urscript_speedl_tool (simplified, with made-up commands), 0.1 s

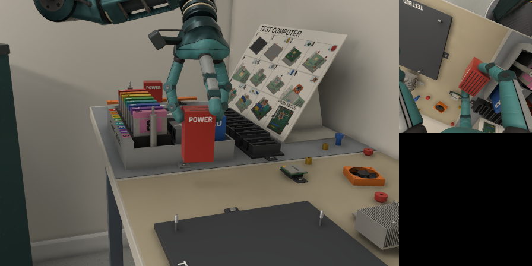R 8 185 667, 3 98 -17, -18 17 97, 111, tips 0 -116 131, 33 19 156, -33 19 156. Base. Camera 331, 1 32 95, 100 -3 0

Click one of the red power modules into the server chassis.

speedl(in_tool([-0.015, 0.098, -0.162, 0.01, -0.10, -0.51]), a=5)
rq_move(89)
set_thumb([0.000, 0.000, 0.000])
set_index([0.000, 0.000, 0.000])
set_middle([0.000, 0.000, 0.000])
set_base([0.000, 0.000, 0.00])
